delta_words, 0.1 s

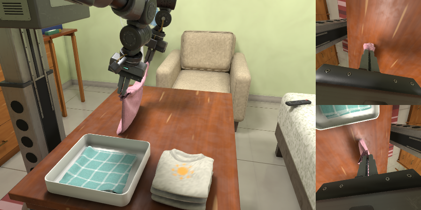R -124 321 776, -29 93 24, -93 -33 14, 4. L -51 320 1104, -36 93 -9, 91 32 -26, 3. Camera 510, 0 44 90, 100 0 0

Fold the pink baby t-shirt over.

R right 20 down 19 near 5 tipnear 1 tipright 1 open 2 L right 20 down 19 near 5 tipright 2 close 2
